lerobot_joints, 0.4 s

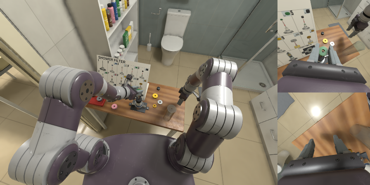R joints 19 27 44 80 0 28 -69, 432 -320 91, 0 0 -100, -77 64 0, 64. L joints -14 -12 63 106 131 35 22, 426 -1 232, 54 -58 -61, -73 -68 0, 31. Torso joints 734. Base. Head 0 56. Camera 13 -1 817, 56 0 -83, 0 -100 0
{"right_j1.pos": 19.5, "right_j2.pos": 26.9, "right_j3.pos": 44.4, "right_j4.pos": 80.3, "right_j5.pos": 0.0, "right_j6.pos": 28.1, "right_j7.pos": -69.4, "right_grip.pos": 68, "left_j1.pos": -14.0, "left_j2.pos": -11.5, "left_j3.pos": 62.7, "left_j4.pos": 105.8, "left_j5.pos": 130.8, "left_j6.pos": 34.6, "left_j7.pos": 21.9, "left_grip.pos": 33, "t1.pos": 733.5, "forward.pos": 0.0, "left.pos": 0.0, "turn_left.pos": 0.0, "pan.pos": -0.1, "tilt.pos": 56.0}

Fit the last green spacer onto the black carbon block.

{"right_j1.pos": 19.5, "right_j2.pos": 27.1, "right_j3.pos": 44.9, "right_j4.pos": 79.8, "right_j5.pos": 0.0, "right_j6.pos": 28.0, "right_j7.pos": -69.4, "right_grip.pos": 68, "left_j1.pos": -14.2, "left_j2.pos": -9.7, "left_j3.pos": 63.3, "left_j4.pos": 105.2, "left_j5.pos": 132.9, "left_j6.pos": 35.8, "left_j7.pos": 19.5, "left_grip.pos": 0, "t1.pos": 736.4, "forward.pos": 0.0, "left.pos": 0.0, "turn_left.pos": 0.0, "pan.pos": 0.0, "tilt.pos": 55.9}
